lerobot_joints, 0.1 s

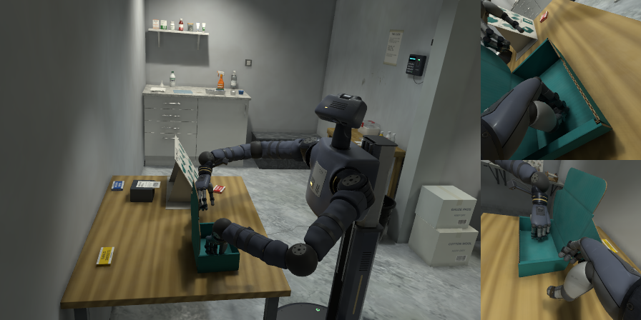R joints 66 50 -70 87 116 -60 -32, 536 -148 129, -24 31 -92, 48 86 16, 62, tips 15 8 125, 21 85 125, 4 86 126, -12 86 121, -27 88 109. L joints 60 39 -76 93 92 -56 -44, 502 82 16, 0 -1 -100, -6 100 -1, 0, tips 12 -41 121, 22 -47 124, 3 -49 124, -13 -51 122, -28 -53 109. Torso joints 649. Base. Camera 654 1284 861, -16 -93 -34, -99 14 8
{"right_j1.pos": 66.2, "right_j2.pos": 49.8, "right_j3.pos": -69.6, "right_j4.pos": 87.4, "right_j5.pos": 116.4, "right_j6.pos": -59.8, "right_j7.pos": -31.6, "right_grip.pos": 65, "right_thumb_x.pos": 14.8, "right_thumb_y.pos": 8.1, "right_thumb_z.pos": 124.8, "right_index_x.pos": 20.9, "right_index_y.pos": 85.3, "right_index_z.pos": 125.3, "right_middle_x.pos": 4.0, "right_middle_y.pos": 85.5, "right_middle_z.pos": 125.6, "right_ring_x.pos": -12.3, "right_ring_y.pos": 86.3, "right_ring_z.pos": 121.2, "right_little_x.pos": -27.3, "right_little_y.pos": 88.2, "right_little_z.pos": 109.5, "left_j1.pos": 60.1, "left_j2.pos": 39.2, "left_j3.pos": -75.7, "left_j4.pos": 92.6, "left_j5.pos": 92.0, "left_j6.pos": -56.4, "left_j7.pos": -44.1, "left_grip.pos": 0, "left_thumb_x.pos": 11.7, "left_thumb_y.pos": -41.0, "left_thumb_z.pos": 120.9, "left_index_x.pos": 21.7, "left_index_y.pos": -46.6, "left_index_z.pos": 124.4, "left_middle_x.pos": 2.8, "left_middle_y.pos": -48.6, "left_middle_z.pos": 124.0, "left_ring_x.pos": -12.8, "left_ring_y.pos": -50.8, "left_ring_z.pos": 122.0, "left_little_x.pos": -27.6, "left_little_y.pos": -52.8, "left_little_z.pos": 108.8, "t1.pos": 648.8, "forward.pos": 0.0, "left.pos": 0.0, "turn_left.pos": 0.0}

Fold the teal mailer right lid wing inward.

{"right_j1.pos": 65.9, "right_j2.pos": 49.7, "right_j3.pos": -69.0, "right_j4.pos": 84.1, "right_j5.pos": 118.0, "right_j6.pos": -58.6, "right_j7.pos": -26.1, "right_grip.pos": 65, "right_thumb_x.pos": 14.9, "right_thumb_y.pos": 8.2, "right_thumb_z.pos": 124.8, "right_index_x.pos": 20.9, "right_index_y.pos": 85.6, "right_index_z.pos": 125.3, "right_middle_x.pos": 4.0, "right_middle_y.pos": 85.7, "right_middle_z.pos": 125.6, "right_ring_x.pos": -12.3, "right_ring_y.pos": 86.3, "right_ring_z.pos": 121.1, "right_little_x.pos": -27.3, "right_little_y.pos": 88.2, "right_little_z.pos": 109.5, "left_j1.pos": 59.6, "left_j2.pos": 39.0, "left_j3.pos": -76.1, "left_j4.pos": 91.5, "left_j5.pos": 92.0, "left_j6.pos": -56.4, "left_j7.pos": -44.9, "left_grip.pos": 0, "left_thumb_x.pos": 11.9, "left_thumb_y.pos": -42.2, "left_thumb_z.pos": 120.6, "left_index_x.pos": 22.2, "left_index_y.pos": -49.2, "left_index_z.pos": 125.3, "left_middle_x.pos": 2.6, "left_middle_y.pos": -52.0, "left_middle_z.pos": 126.3, "left_ring_x.pos": -12.8, "left_ring_y.pos": -50.8, "left_ring_z.pos": 122.1, "left_little_x.pos": -27.6, "left_little_y.pos": -52.7, "left_little_z.pos": 108.7, "t1.pos": 648.2, "forward.pos": 0.0, "left.pos": 0.0, "turn_left.pos": 0.0}
